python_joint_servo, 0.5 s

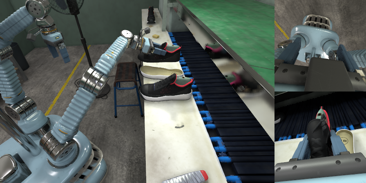R joints 0 37 23 56 -97 71 -101, 734 -363 142, 61 -71 -37, -77 -63 -6, 49. L joints -71 19 -21 63 -7 114 47, 313 -15 196, 0 0 -100, 0 -100 0, 94. Torso joints 240. Camera 18 -739 524, 58 48 -65, 60 -80 -6
right.servo_j([0.006, 0.640, 0.395, 0.974, -1.696, 1.234, -1.758])
right.gripper.move(0.049)
left.servo_j([-1.233, 0.335, -0.375, 1.106, -0.115, 1.988, 0.828])
left.gripper.move(0.094)
torso.move(0.240)

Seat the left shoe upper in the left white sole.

right.servo_j([0.007, 0.610, 0.371, 1.013, -1.696, 1.291, -1.707])
right.gripper.move(0.039)
left.servo_j([-1.234, 0.334, -0.375, 1.109, -0.116, 1.986, 0.829])
